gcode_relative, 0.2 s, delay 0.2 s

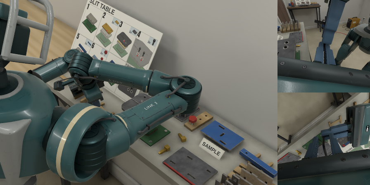R 358 -10 176, 38 12 -92, 50 81 31, 30. L 373 -2 149, -54 -81 -23, -78 58 -23, 4. Base. Camera -498 -694 1070, 67 40 -62, 52 -86 0

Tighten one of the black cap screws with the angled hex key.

T1 G91 G1 X0.8 Y0.5 Z-0.4 A0.0 B0.0 C0.0 S0.2
T2 G91 G1 X0.0 Y0.0 Z0.0 A0.0 B0.0 C0.0 S0.0
